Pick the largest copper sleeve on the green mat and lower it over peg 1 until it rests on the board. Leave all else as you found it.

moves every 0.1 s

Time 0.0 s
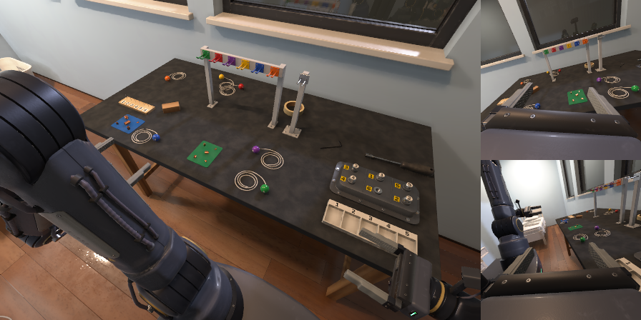C549 R563621289420507560561514578110e606548217 L427605347546507588583533454110e443536291

hold
B500503500
B500510500
L499500500 B500520500
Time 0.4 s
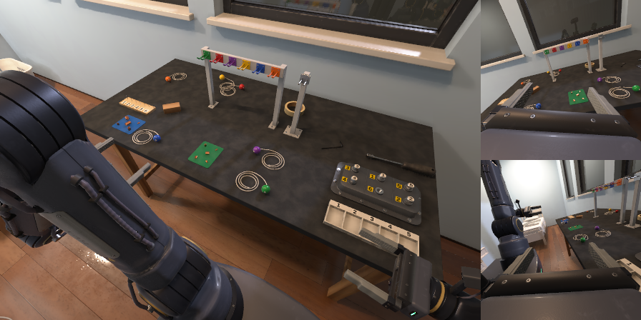C549 R562621289420507560560514578110e606548217 L427605347546507588582533454110e443536291

B500530500
B499539500
B499548500
R498499500 B499556499
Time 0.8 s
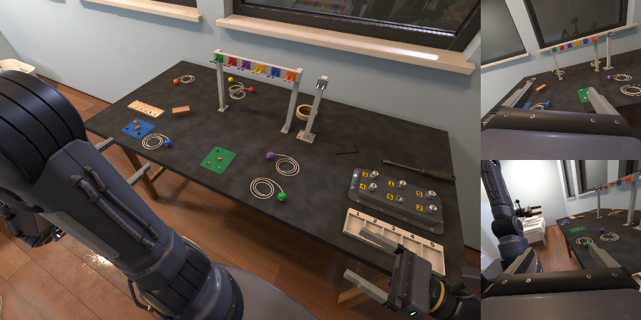C549 R562621289420507560560514578110e608548216 L427605347546507588583533454110e445536290

B500563499
B499568500
B499570500
B499573500
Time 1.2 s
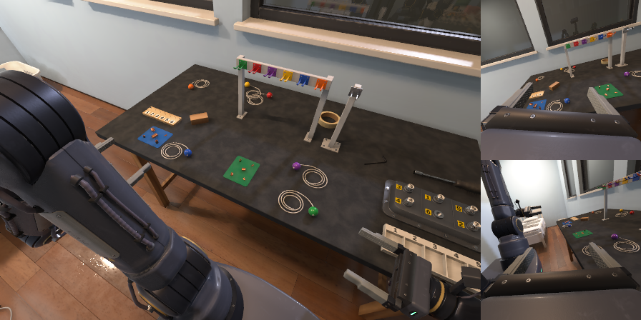C549 R562621289420507560560514578110e606548217 L427605347546507588583533454110e443536291

B499573499
B499572500
B499570500
B500567500
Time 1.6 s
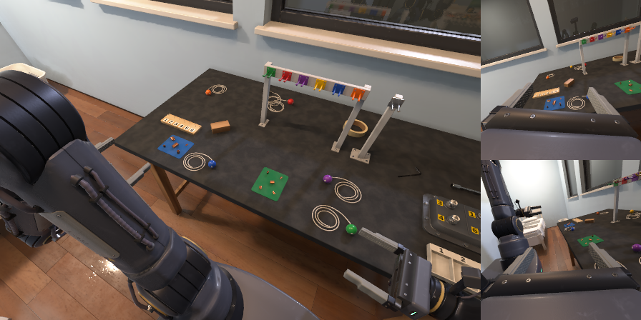C549 R563621289420507560561514578110e606548217 L427605347546507588583533454110e443536291

B500562499
B499554500
B499547500
B499537500
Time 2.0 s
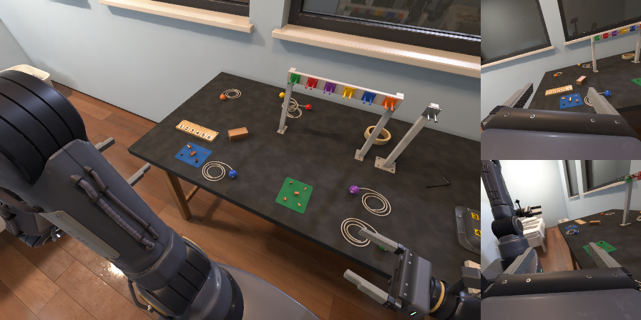C549 R563621289420507560561514578110e608548216 L427605347546507588583533454110e445536290

B500528499
B500517500
B500508500
hold
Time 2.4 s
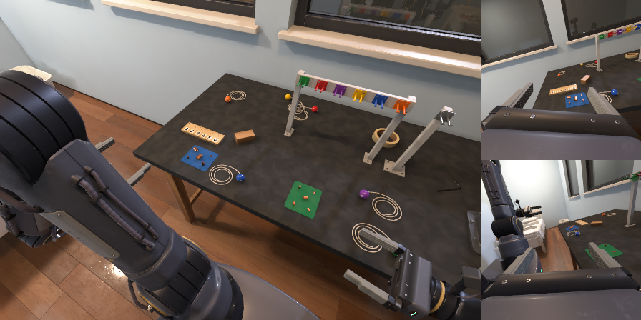C550 R563621289420507560561514578110e606548217 L428605347546507588582533454110e444536291

hold
hold
hold
L504501502500502503500
L510503505501504506500
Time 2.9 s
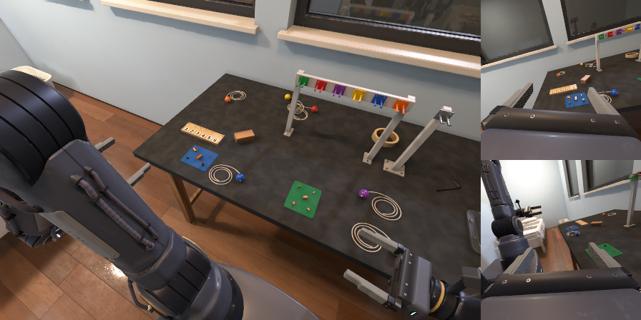C549 R563621289420507560561514578110e606548217 L428605347547508588582534453110e444536291

L520506510503508512500
L529510514504513517500
L537512517506517523500
L541513518507519525500
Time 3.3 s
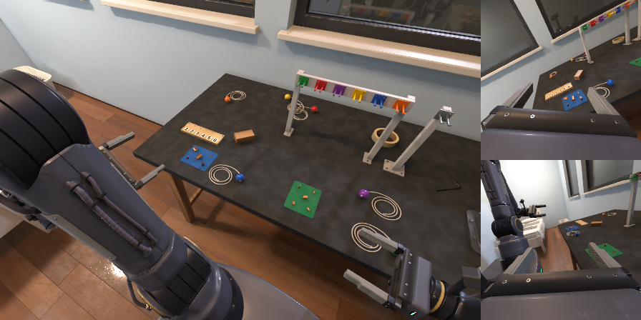C549 R563621289420507560561514578110e606548217 L439609353558515580563553444110e445535290

L544513517509521526500
L544514515510522526500
L544513512512523525500
L544512510513523524500
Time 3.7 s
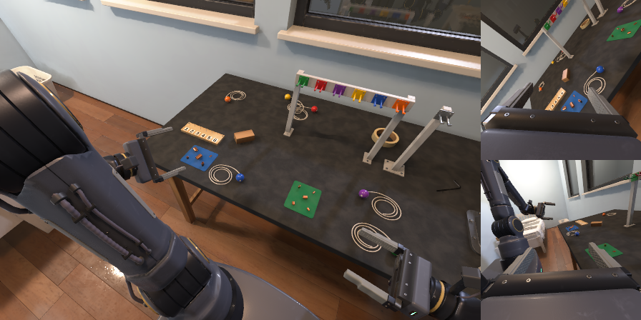C549 R562621289420507560561514578110e606548217 L457614359573528563521578441110e445535289

L544512508514524523500
L543511507514523521494
L543511505515524521500
L543511503516524520487
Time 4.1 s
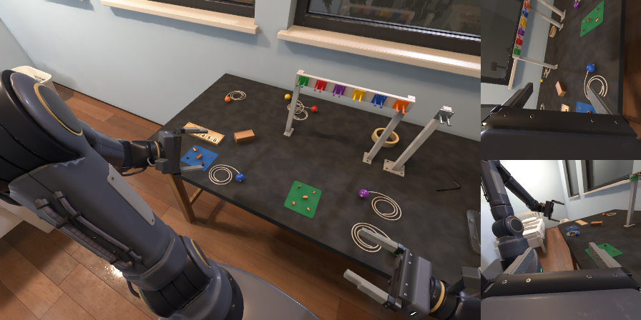C549 R562621289420507560561514578110e606548217 L475619363580542544476588459110e444535290

L543511501517525519500
L543510499517525518479
L544510498518526518500
L543510496518526517489
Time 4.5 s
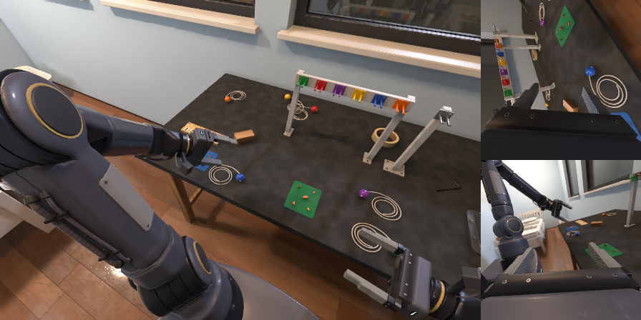C549 R562621289420507560561514578110e606548217 L493624363580555526444583496087e443536293

L542510495518526515500
L543510493518526515487
L542510492518526514500
L542510490518526514487
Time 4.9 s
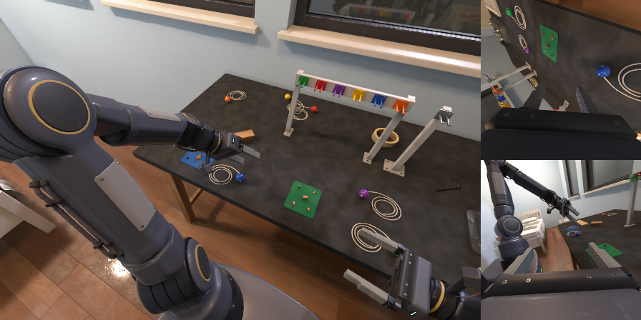C549 R562621289420507560561514578110e606548217 L511629361574566513435565538063e442539300

L543511489518528514500
L542511488517528513488
L541511486517529512500
L540512485516528512491
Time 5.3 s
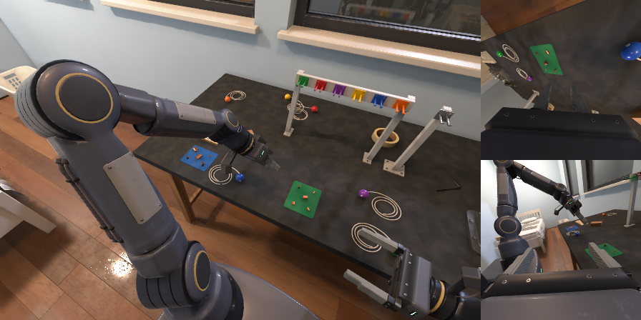C550 R562621289420507560561514578110e606548217 L528634356563577503448539576038e446542311

L539513485515529512500
L538514484514530511500e529510529
L534516484513532510500
L532518483512532508500
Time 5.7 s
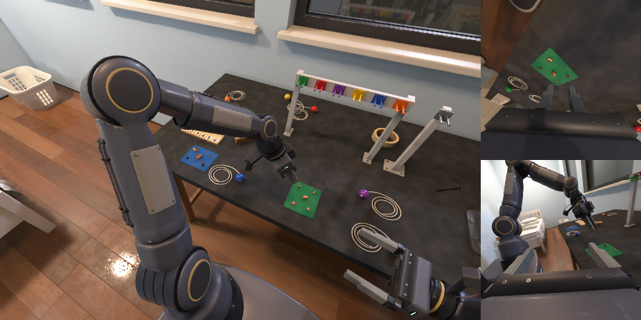C549 R562621289420507560561514578110e606548217 L542639351551586496477518595029e457546323

L526519486512524505500
L519519489512514501497
L512517492508507499497
L505514495503502500497
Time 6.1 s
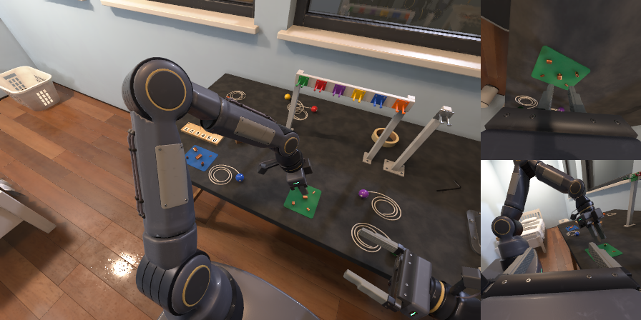C549 R562621289420507560561514578110e606548217 L553648345545589496507501600029e467548328

L501508498501500500497
hold
hold
hold
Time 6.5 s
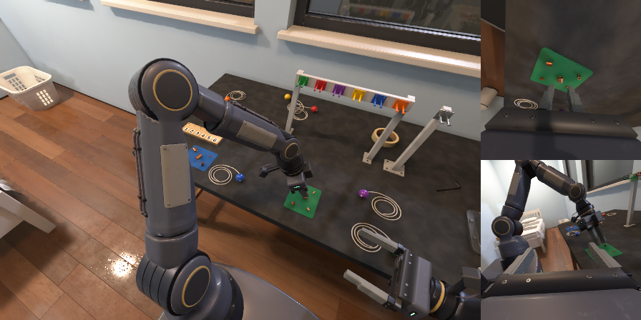C550 R562621289420507560561514578110e606548217 L553650345545589497507500600026e468549328

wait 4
L499499500
hold
hold
hold
L501501499
L502504498500499500500
L503509497500498500500
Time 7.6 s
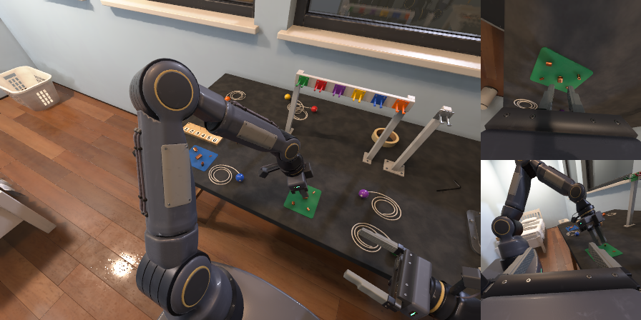C550 R562621289420507560561514578110e606548217 L554651345545589497506500600026e469549329

L504512497500498500500
L503513498
L501512499
L500509499
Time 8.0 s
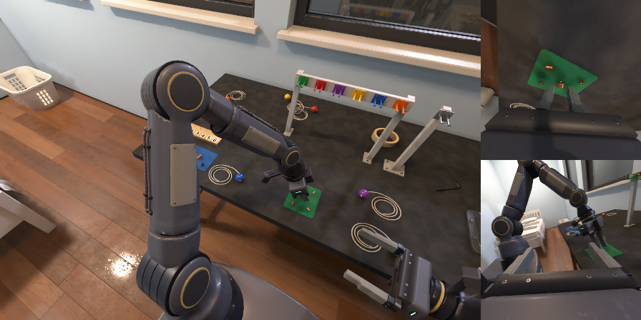C550 R562621289420507560561514578110e606548217 L555656344545589498505500600026e473551330

L499507499
L499504499
L499502500
hold
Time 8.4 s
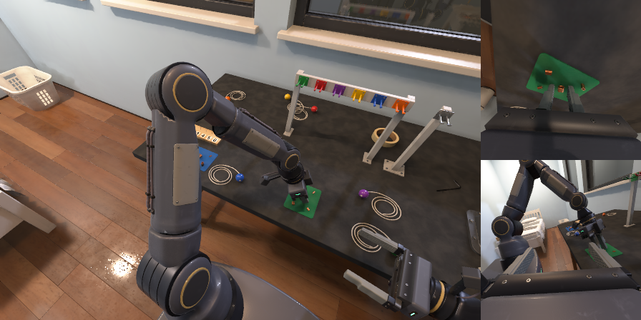C550 R562621289420507560561514578110e606548217 L555658344545589498505500600026e474552331

hold
L500499499500500500474
hold
hold
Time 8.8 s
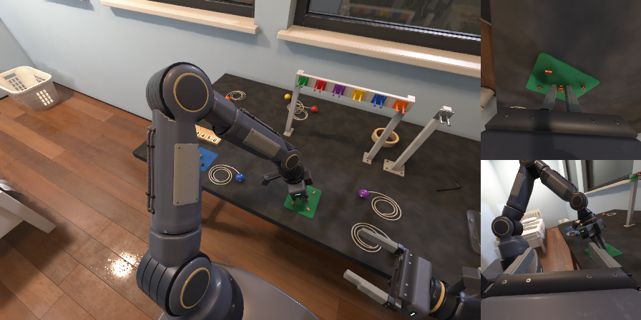C550 R562621289420507560561514578110e606548217 L555658344545589498505500600013e474552331

hold
hold
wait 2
L499495500
L499490499
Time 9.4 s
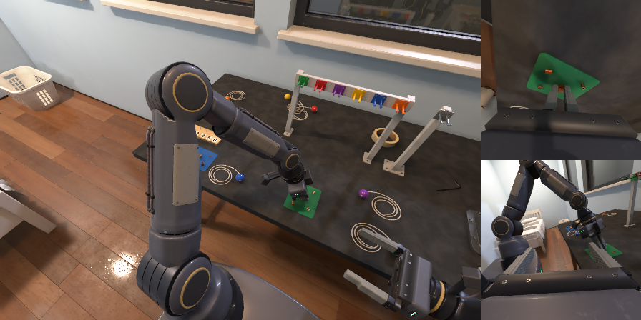C550 R562621289420507560561514578110e606548217 L555657344545589498505500600012e474551331

L499482500
L499477499
L499479500
L500486499
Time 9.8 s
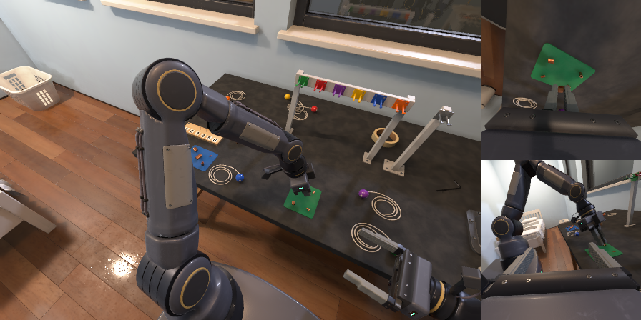C549 R562621289420507560560514578110e606548217 L555649344545590498505500600012e470548328

L500493500
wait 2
L499499499
L498499500
L495497503502501499500
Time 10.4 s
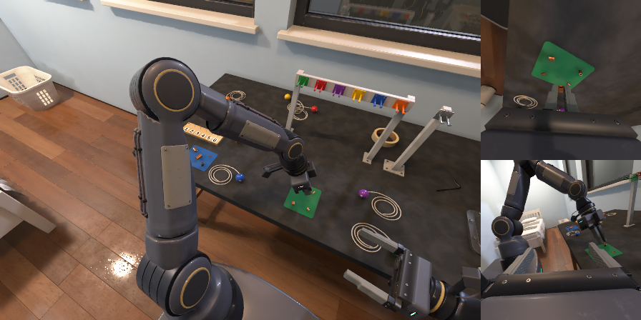C549 R562621289420507560561514578110e606548217 L555648344545589498505500600012e469548327

L490495507503504499500
L481490514506507500500
L472487522509509500500
L464487529512511501500
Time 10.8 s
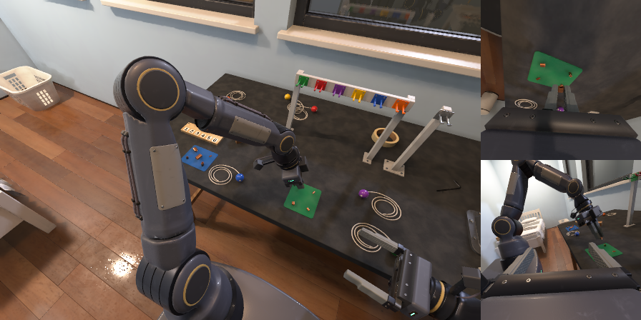C550 R562621289420507560560514578110e606548217 L548645350545589501513492599012e462547325

L458488534515511502500
L455489536518509504500
L454490536520507505500
L453491537520507507500
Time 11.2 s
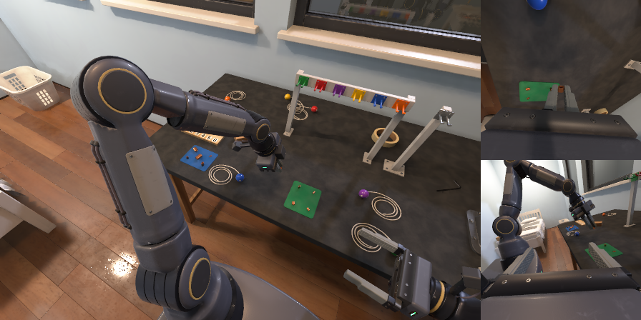C550 R562621289420507560560514578110e606548217 L531640364542589517527470592012e452544319

L453492537520508508500
L453494537519508509500
L454495537518508510500
L454496537517508511500
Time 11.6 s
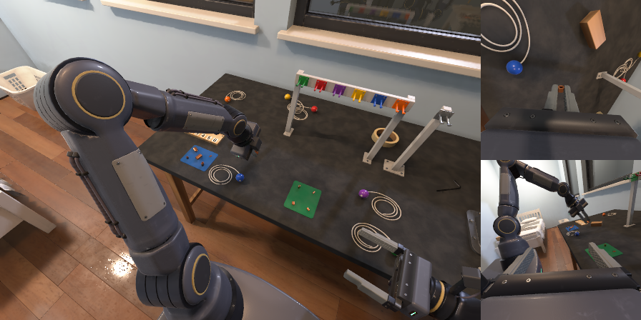C549 R562621289420507560560514578110e606548217 L512638379534587536542452577012e447542313

L454496538516509511500
L454497537516510512500
L454497536516510513500
L454498536516511513500
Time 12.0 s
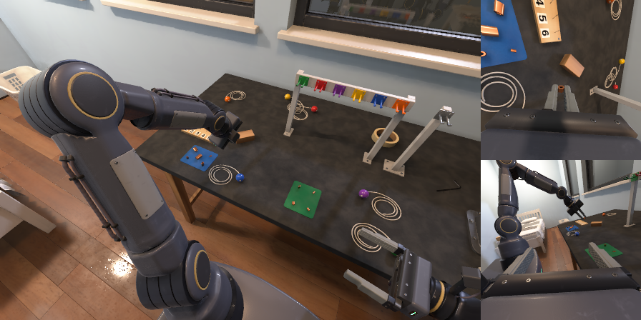C550 R562621289420507560561514578110e606548217 L493637395526582551560445558012e444543312

L455499536515511513500
L454500537515512515500
L456501535515512516500
L456502535515513516500
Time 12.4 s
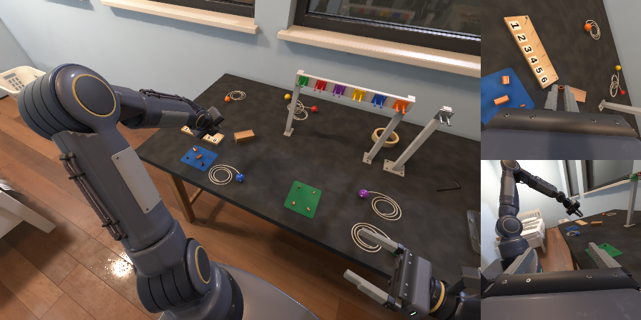C550 R562621289420507560561514578110e606548217 L475637410520575563579450534012e440546315

L457502534515514517500
L457503533516515518500
L459504532517515519500
L461506530518516521500
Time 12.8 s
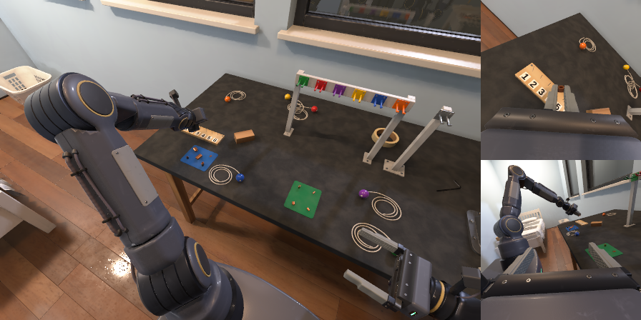C550 R562621289420507560561514578110e606548217 L458639424517564575594468507012e435552321

L465507528519516522500
L470508524519514520500
L476508519516510516500
L484510512510505509500
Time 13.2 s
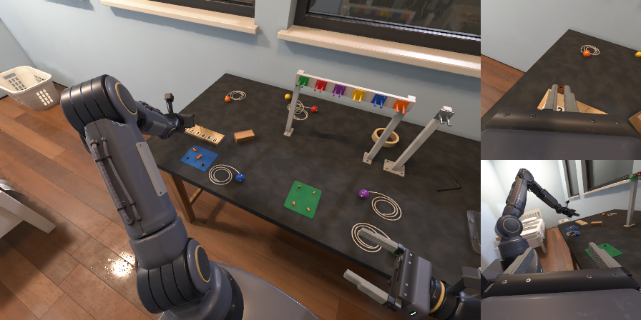C550 R562621289420507560561514578110e606548216 L445643434517549586598496483012e439558330

L491509506505502503500
L496506502
hold
hold
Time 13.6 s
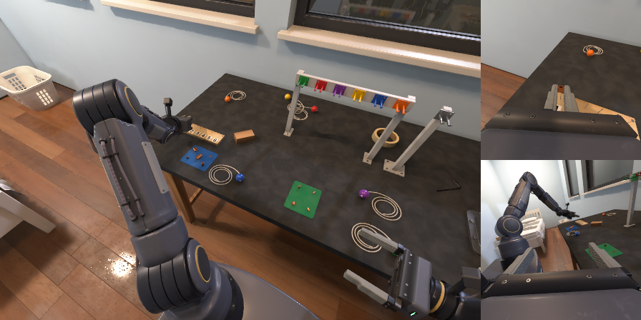C550 R562621289420507560561514578110e606548216 L443646436517545587598500481012e439561333

hold
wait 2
L501498498
hold
hold
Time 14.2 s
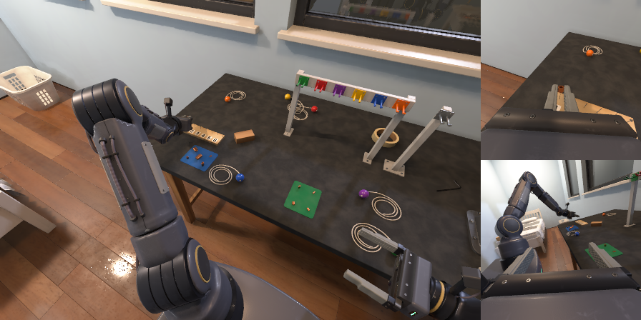C550 R562621289420507560561514578110e606548217 L443646436517546587598500481012e439560333

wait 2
L500500500
L500502500
L500503500
L500504499
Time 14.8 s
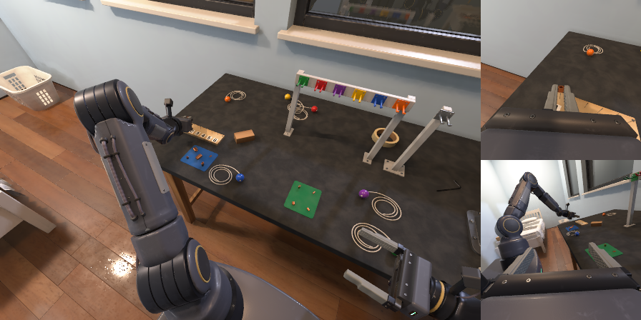C550 R562621289420507560561514578110e606548217 L443647436517546587598500481012e439561334

L500504499
L500504499
L500503499
L500503499
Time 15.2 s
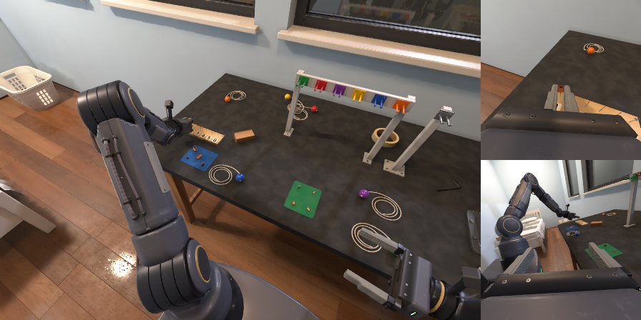C550 R562621289420507560561514578110e606548216 L443649436517545587598500481012e439562335

L501503499
L500504499500500501500
L500504499498500501500
L500505499496500501500
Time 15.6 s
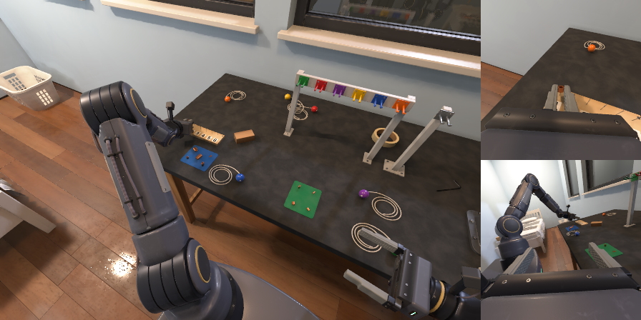C550 R562621289420507560561514578110e606548216 L444651436517547586598500481012e440563336

L500504499495500501500
L500504499495500501500
L500504500495500501500
L500504499495500501500
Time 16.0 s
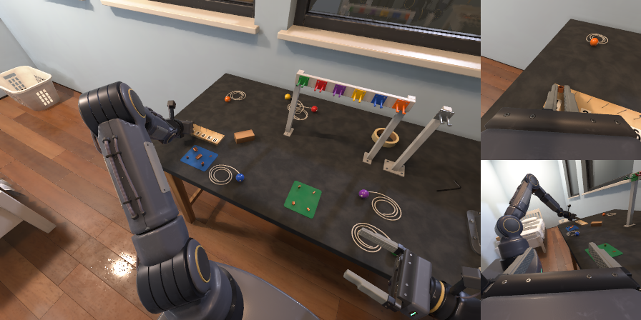C550 R562621289420507560561514578110e606548217 L444653436516554583598500481012e439563336

L500504499495500501500
L499503499
L499502499498500500500
L500502499
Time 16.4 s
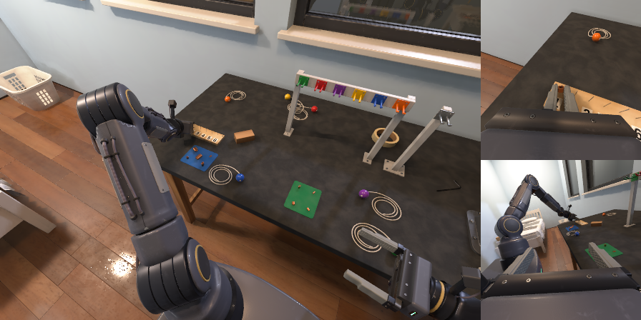C550 R562621289420507560561514578110e606548216 L443655436516557580598500481012e438564336

hold
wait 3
L501500499500500500510
L501500499500500500509
hold
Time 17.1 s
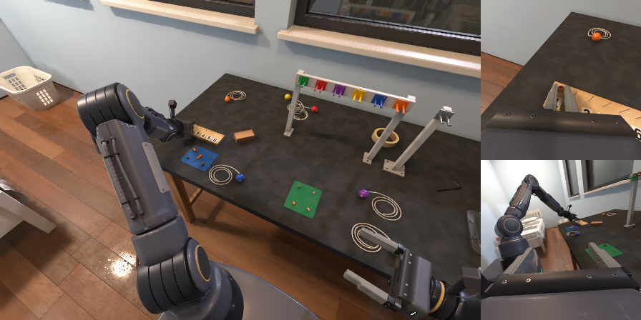C550 R562621289420507560561514578110e606548217 L444655436516557580598500481017e438564336

hold
L498498498
L498494496
L498486491e496490489
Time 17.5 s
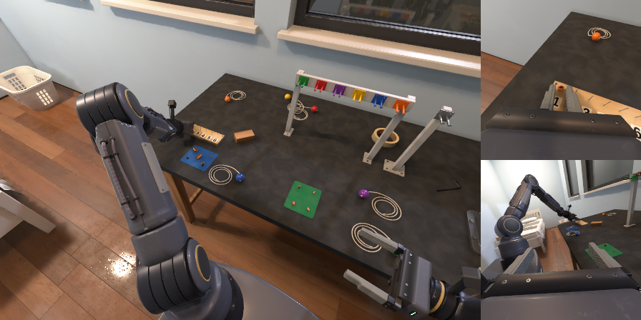C550 R562621289420507560561514578110e606548216 L443654435516557580598500481021e438563335

L498477485e495483481
L496468480500500500518e495477474
L495462478e497474469
L496461479500500500538e499475468
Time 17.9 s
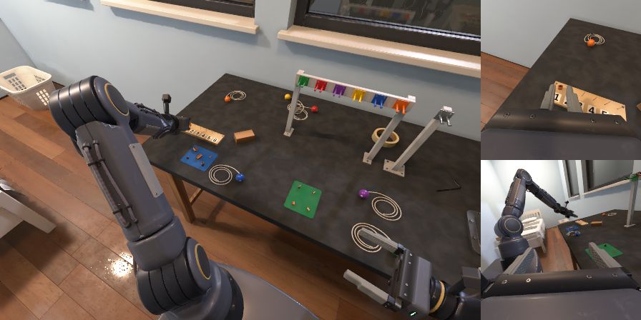C550 R562621289420507560560514578110e606548217 L442643429516557580598500481021e436555325

L497464481
L498471485500500500528
L498482490
L499490495
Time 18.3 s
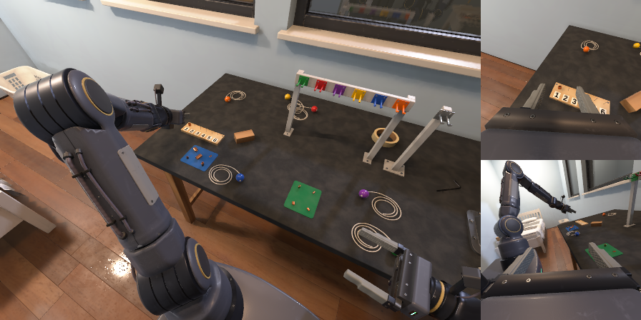C549 R562621289420507560561514578110e606548217 L441631423515557581598500481061e437547316

L500495498
L500498499
hold
hold
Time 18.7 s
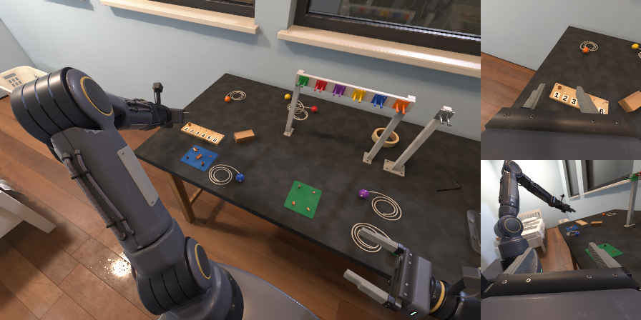C550 R562621289420507560561514578110e606548217 L441630422516557580598500481061e438547315

hold
hold
hold
hold
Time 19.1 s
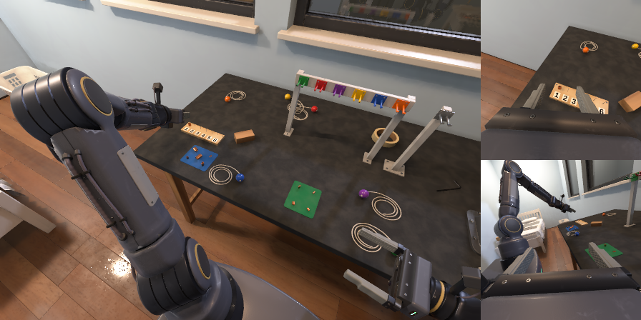C550 R562621289420507560561514578110e606548217 L441630422516557580598500481061e438547315

hold
hold
hold
hold
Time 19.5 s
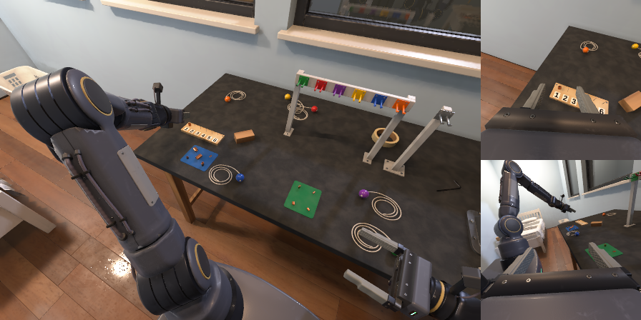C550 R562621289420507560561514578110e606548217 L441630422516557580598500481061e438547315

done
